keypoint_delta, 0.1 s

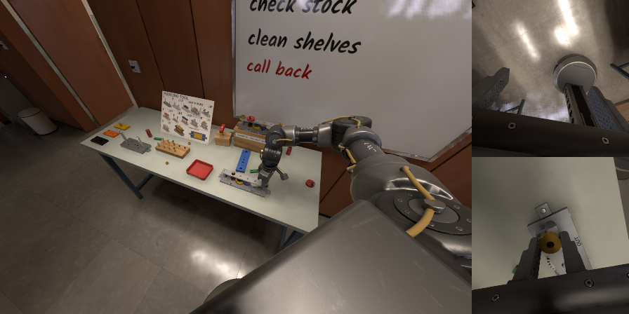R 151 669 466, 0 100 0, -58 0 -82, 28. L -574 273 86, 0 100 0, 88 0 47, 110. Base. Head -28 46. Camera 747, 0 72 70, 100 0 0

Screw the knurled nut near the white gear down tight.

R501500500505500478491499523 L500500500 B500500500
